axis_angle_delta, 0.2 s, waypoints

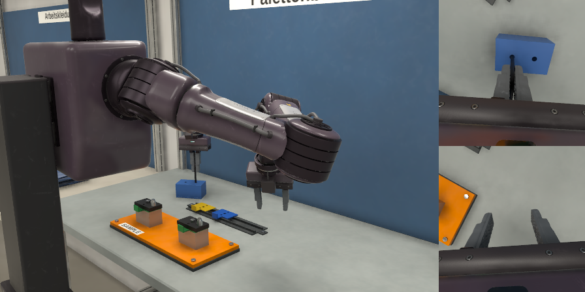R 443 -154 169, 31 25 -92, 63 -78 0, 55. L 608 430 106, -1 -1 -100, -60 80 0, 5. Base. Camera -362 -1002 605, 59 78 -23, 79 -61 -3

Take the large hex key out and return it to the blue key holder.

right position: 0.0 0.0 0.0
left position: -0.8 -1.0 2.6; rotation: -0.02 0.03 -1.00 2.0; gripper: 0.0
base: 0.0 0.0 0.0
